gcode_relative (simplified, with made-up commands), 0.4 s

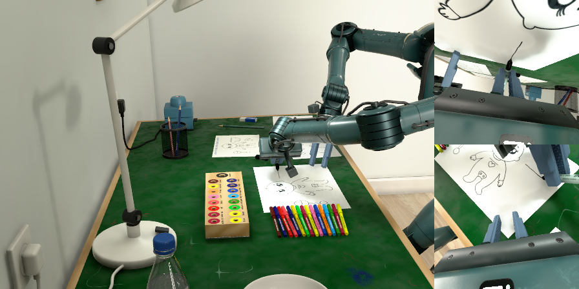R 411 -74 16, 28 50 -82, 86 -50 0, 26. L 529 -74 30, 4 -76 -64, 100 6 -1, 10. Base. Camera 624 1404 594, 5 -94 -33, -100 -3 -4

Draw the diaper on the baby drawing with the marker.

T2 G91 G1 X1.3 Y-13.4 Z-0.2 A0.0 B0.0 C0.0 S0.0
